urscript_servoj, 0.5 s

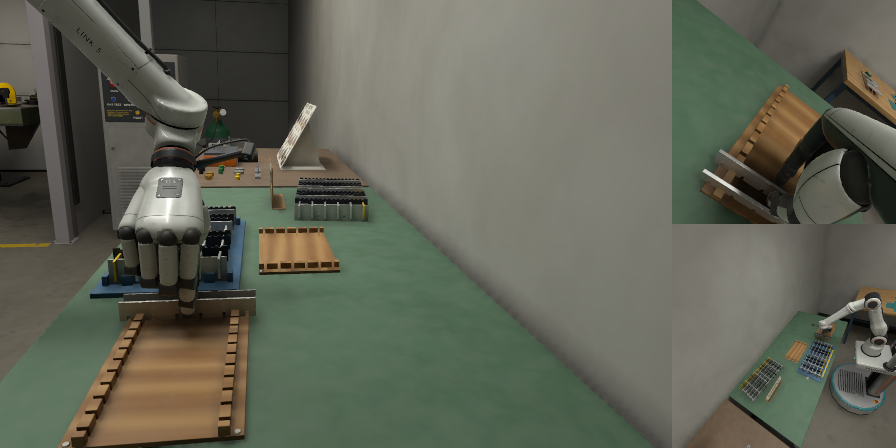R joints 2 19 119 -63 68 110, 513 -153 37, 0 0 -100, -19 -98 0, 0, tips 21 51 176, 22 82 178, 9 62 105, -14 57 94, -30 56 85. Torso joints 524. Base. Camera 482 -863 344, 33 91 -26, 94 -34 2
servoj([0.0414, 0.3280, 2.0763, -1.1002, 1.1813, 1.9201])
rq_move(255)
set_thumb([0.021, 0.051, 0.176])
set_index([0.022, 0.082, 0.178])
set_middle([0.009, 0.062, 0.105])
set_ring([-0.014, 0.057, 0.094])
set_little([-0.030, 0.056, 0.085])
set_torso([0.524])
set_base([0.000, 0.000, 0.0000])

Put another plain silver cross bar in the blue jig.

servoj([0.0308, 0.3313, 2.0749, -1.0986, 1.1860, 1.9260])
set_thumb([0.021, 0.053, 0.176])
set_index([0.024, 0.074, 0.177])
set_little([-0.030, 0.056, 0.084])
